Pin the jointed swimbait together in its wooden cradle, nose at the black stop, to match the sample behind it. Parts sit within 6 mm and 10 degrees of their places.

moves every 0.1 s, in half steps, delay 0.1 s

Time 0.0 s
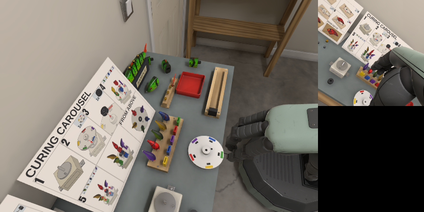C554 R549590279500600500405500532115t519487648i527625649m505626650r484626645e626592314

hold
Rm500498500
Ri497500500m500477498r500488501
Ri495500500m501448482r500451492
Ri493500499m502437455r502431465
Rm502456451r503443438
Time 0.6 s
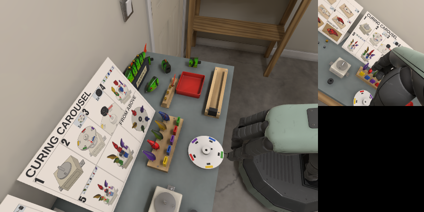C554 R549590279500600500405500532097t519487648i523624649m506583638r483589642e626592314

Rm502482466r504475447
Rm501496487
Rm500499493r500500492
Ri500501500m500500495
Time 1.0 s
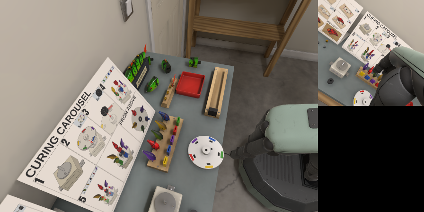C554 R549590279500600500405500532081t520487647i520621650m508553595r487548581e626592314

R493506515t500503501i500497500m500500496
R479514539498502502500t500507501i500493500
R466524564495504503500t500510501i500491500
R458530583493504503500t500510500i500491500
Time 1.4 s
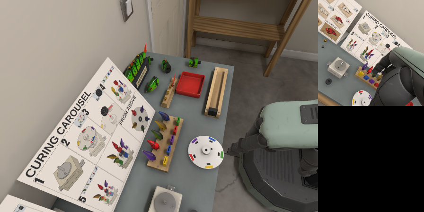C554 R546592285499600499405500533072t520492649i520615650m508553590r487548580e625595320

R454534592493504503500t500510500i500491500
R451534594493506505500t500510500i500490500
R452534592493506505500t500511500i500489500
R451534594492506507500t500511500i500489500
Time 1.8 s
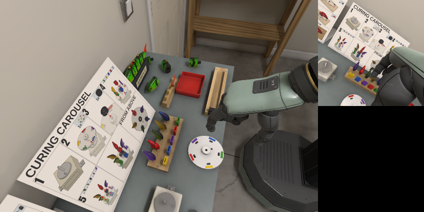C554 R535600305497600494407499536053t520506649i520602650m508553590r487548580e623601334

R451536594490508506500t500511500i500489500
R453536594490508506500t500510500i500495500
R453536594490508506500t500510500i500495500
R454534592490508508500t500502500i500495500m500500499r500500499
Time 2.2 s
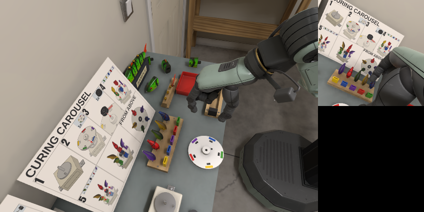C554 R525608325492599487409498541034t520519649i520591650m508553590r487548580e622606347

R452534592492508509500t500510499i501485498m500500497r500500497
R452536592492508509500t500501500i500499500m500500501r499500500
R453536594492508509500t500503500i499500500m500500501r500500501
R453536594492508509500t500498500i499507501m500500502
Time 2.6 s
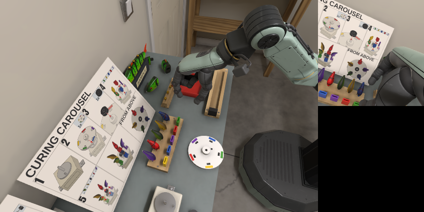C554 R514615345486597481411497546024t520526649i520584650m508552589r486548579e622608359

R452534592490506508500
R452534592492506509500
R452534592492508509500
R452536592492508509500
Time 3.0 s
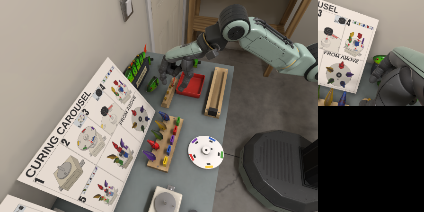C554 R504622364481595476414496550027t520524648i520588650m508552590r487548580e621608367

R452536592494508509500
R452534592494506507500
R452534592494506507500
R454534590494506507500
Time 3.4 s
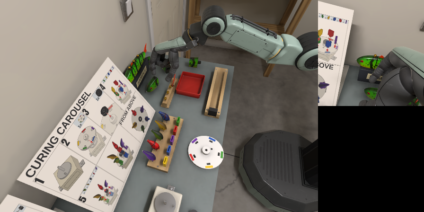C554 R492631387475592471417495555027t520524648i520588650m508552590r487548580e616602380

R461528576497506505500
R470520555499504504500
R481510531499502504500
R494502511
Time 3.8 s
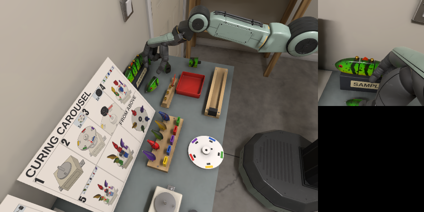C554 R485637402471591469419494558027t520524648i520588650m508552590r487548580e611595386

hold
hold
hold
hold
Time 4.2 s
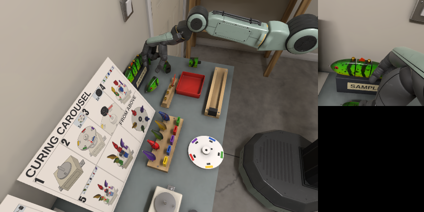C554 R484637402470590469419493558027t520524648i520588650m508552590r487548580e612596386

R502522498
R507542497502498500500
R511556496502496500500
R507556495
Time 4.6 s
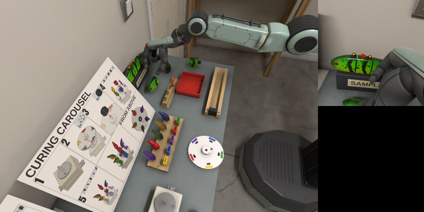C554 R485643402471591469418493557027t520524648i520588650m508552590r487548580e613597386

R500552492500498500500
R492544488
R488536487
R490530490
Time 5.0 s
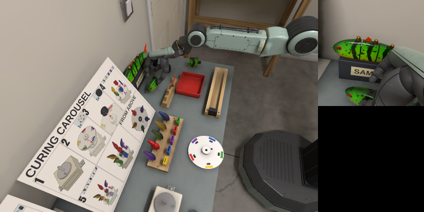C554 R485653400471591469417493556027t520524648i520588650m508552590r487548580e612596385

R495518495
hold
hold
Rt500502500i500497500
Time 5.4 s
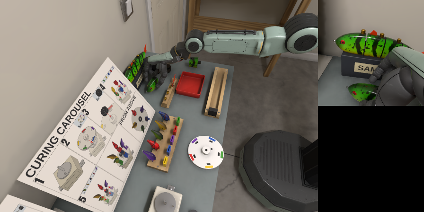C554 R484657399471591469417493556027t520524648i520588650m508552590r487548580e610594385

Rt500506500i500494500
Rt500509500i501491500
Rt500510500i501490500
R500500500t500510500i501489500
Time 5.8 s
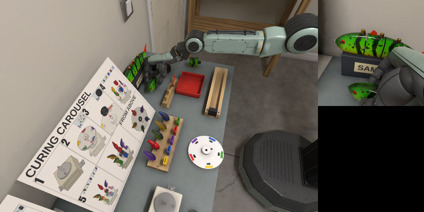C554 R484657399471591469417493556014t520533649i521579650m508552590r487548580e610594385

Rt500510500i501492500
Rt500502499i500495498m500500499
Rt500506497i501491496m500500496r500500497
R500498500t501511496i502487495r500500496
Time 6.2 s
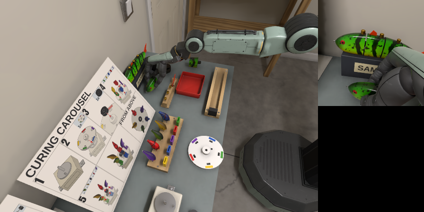C554 R484657399471591469417493556012t519533649i521577650m508553588r487548579e610594385

R500472500i502489497m500500496
R502444498t502513497i502489498m500500496r500500497
R511432494i501489497m500500496r500500497
R525432489500498500500m500500496r500500497
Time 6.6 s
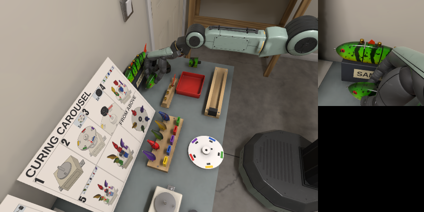C554 R485647398471591469418493556012t519534648i521576650m508553583r487549574e613597384

R536442483500496500500m500500496r500501497
R554466475500494498500m500500496r500501497
R570486468498490498500
R582494462498488500500m500501497r500501497
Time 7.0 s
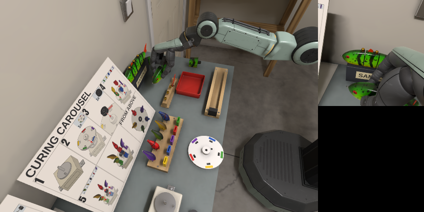C554 R494639394472591469416492554012t520534648i521576650m508553578r487549571e619604382

R591498458498486500500
R598502456498484498500
R600502454498482498500r499502499
R600502454498482498500
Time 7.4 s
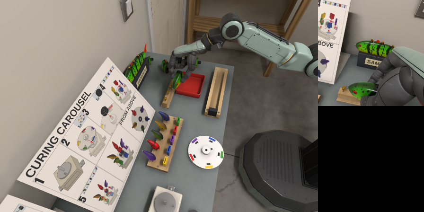C554 R517638384475591466410492544012t520534648i521576650m508554576r486551568e639620378

R598502454498484498500
R596502455498486498500
R595502457498486498500
R573512467498490498500
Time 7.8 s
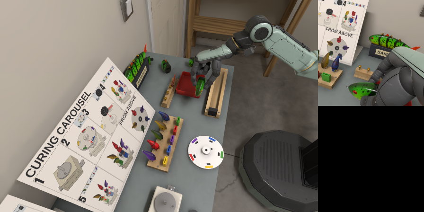C554 R536638375479591464407492536012t520534648i521576650m508554576r486552567e652626375

R543524481498494500500
R518524492
R505512497
hold
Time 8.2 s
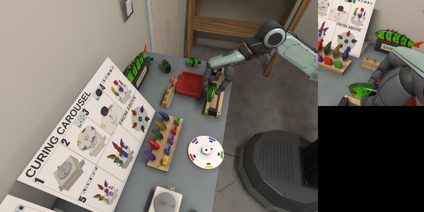C554 R544642371480590463406492532012t520534648i521576650m508554576r486552567e663630372

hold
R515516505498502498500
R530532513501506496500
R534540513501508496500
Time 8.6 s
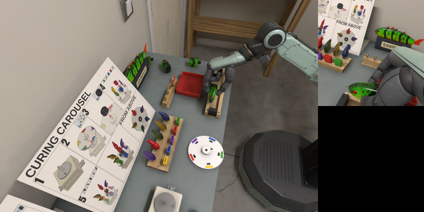C554 R547645371481591462406494533012t520534648i521576650m508554576r486552567e664630372

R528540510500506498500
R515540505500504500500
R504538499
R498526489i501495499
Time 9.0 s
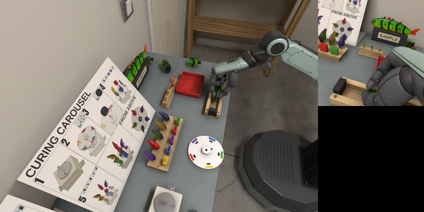C554 R551654373480591463407495537000t521545646i522566647m508554576r486552567e673632371

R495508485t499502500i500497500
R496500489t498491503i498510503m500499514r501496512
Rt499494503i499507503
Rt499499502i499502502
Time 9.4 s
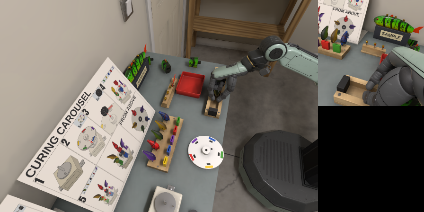C554 R551655371480591464407495537000t520543647i522570649m508552584r487549574e673632371

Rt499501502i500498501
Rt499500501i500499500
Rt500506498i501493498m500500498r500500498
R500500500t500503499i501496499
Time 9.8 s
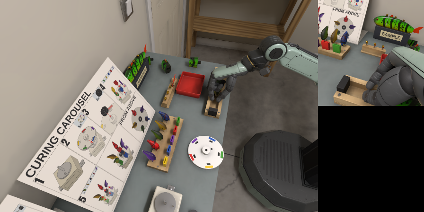C554 R551656371480591464407495537000t520546648i522567650m508553589r487548579e673632371

Rt500493500i499506500m500500499r500501500
Rt500481501i498518501m500500501r500500502
Rt499479501i497520501
Rt499479501i498517501
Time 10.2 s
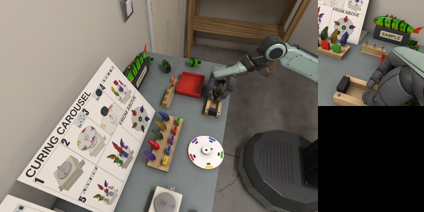C554 R550655371480591464407494537008t521539647i520581650m508553589r487548579e672632371

Rt498479502i499507500
Rt498478502
Rt497481502
R505506507t497486501
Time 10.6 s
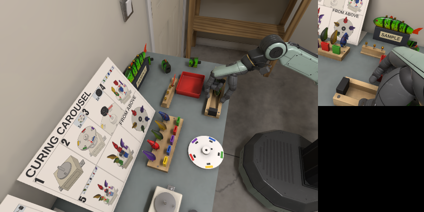C554 R551655371480591463407495537033t520518649i520588650m508553589r487548580e673632371

R504498528502498498500t499503500
R507496542505496497500t500509500
R509496545505496497500t501509500
R511496545505496495500t501505500
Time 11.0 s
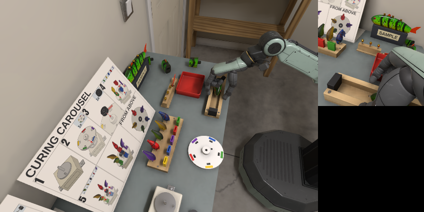C554 R552655379482592465406495535029t519522649i520588650m508553589r487548580e672631372

R513498544505494495500t500503500
R512500541505496497500
R510500539505498497500
R508500528503498497500
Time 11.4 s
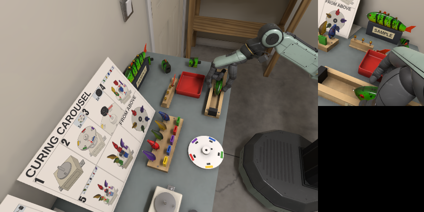C554 R555655387486594468405497532026t520525649i520588650m508553589r487548580e670631374

R503500513
hold
hold
Ri500498500
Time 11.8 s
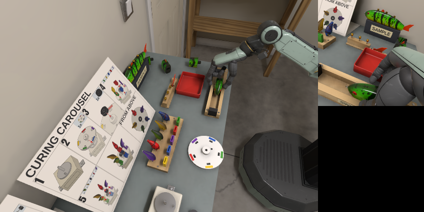C554 R556655390487594468405498532026t519525649i520588650m508553589r487548580e670631375

Ri500495500
Ri501492500
Ri501490500
Ri501489500
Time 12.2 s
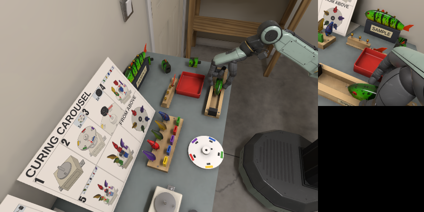C554 R556655390487594468405498532023t519525649i520581650m508553589r487548580e670631375

Ri501489500
Rt500505499i500499499
Rt501510498i501498498m500500497r500500497
Rt501515497i501494496m500500496r500500496
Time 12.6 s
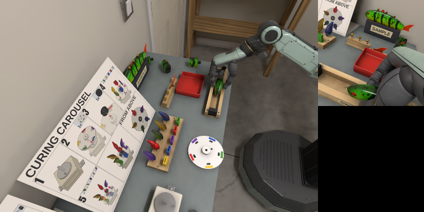C554 R556655390487594468405498532019t519525649i521573650m508553589r487548580e669631375

Rm500500496
Ri501494498m500500496r500500496
Rm500500496
R498500498m500500496r500500497
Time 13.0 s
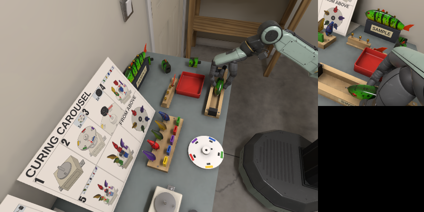C554 R556655390487594468405498532017t519526649i522571648m508553583r487548574e670631375

R492500480m500500496r500501497
R485500458m500500496r500501497
R479500444m500500497r500501497
R478500442m500501497r500501497
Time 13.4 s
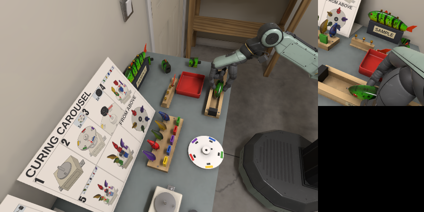C554 R554655384488594468405498532016t517527648i522571648m508553578r487549570e669631374

R481500447
R483500453r499502499
R485500464r499502499
R487502473
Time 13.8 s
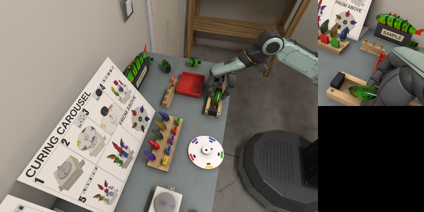C554 R551654374488594469405498532017t517527648i522571648m509554576r486551568e668631372

R491502484
hold
R497500497
hold
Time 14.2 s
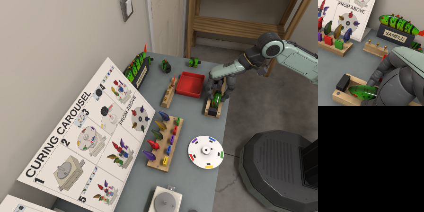C554 R550655371488594469405498532017t517527648i522571648m509554576r486552567e667631371

Ri500496499
Rt504509499i500501500m500500502r501499503
Rt503502500i498510502m500499505r501497508
Rt503497500i498516502m500497510r500498507
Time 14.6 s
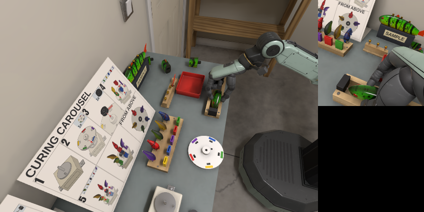C554 R550655371488594468405498532018t518527649i521574649m509554578r487550571e667631371

Ri498514501m499499510r500498508
Rt501497500r500499506
Rm500500503
Rm500500502
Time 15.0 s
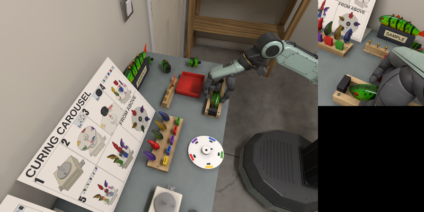C554 R550655371487594468405498532028t520524649i519588650m508552588r487548580e667631371

R500498500
R500484500
R500466500
R500454500
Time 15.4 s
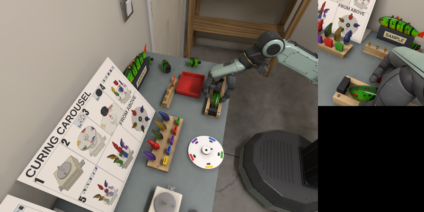C554 R550651371487594468405498532028t520523649i519589650m508552589r487548580e666630371

R500450500
R500456500
R500468500
R500484500
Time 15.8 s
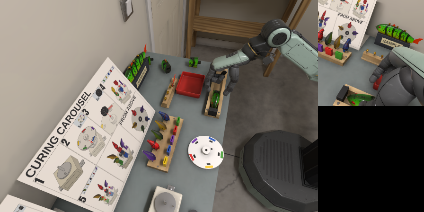C554 R550642371487594469405497532028t520523649i519589650m508552589r487548580e663630372

hold
R500498500
hold
B501500500
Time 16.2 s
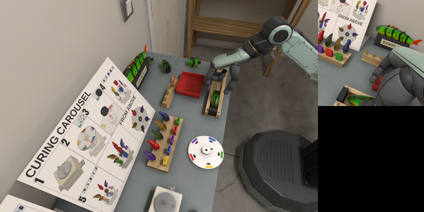C554 R550641371487594468405498532028t520523649i519589650m508552589r487548580e662629372

B508500500
B520500500
B533500500
B543500500
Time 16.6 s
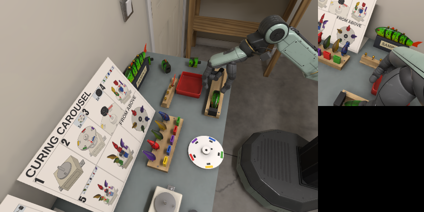C554 R545640373487594469405497532028t520523649i519589650m508552589r487548580e658629373

B548500501
B547500501
B541500500
B531500500
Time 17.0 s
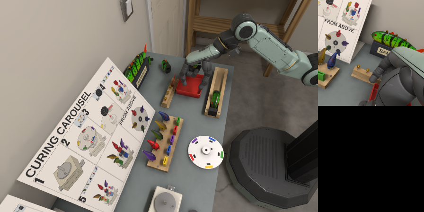C554 R522641380488594468405498532028t520523649i519589650m508552589r487548580e635629381

B517500500
hold
hold
hold
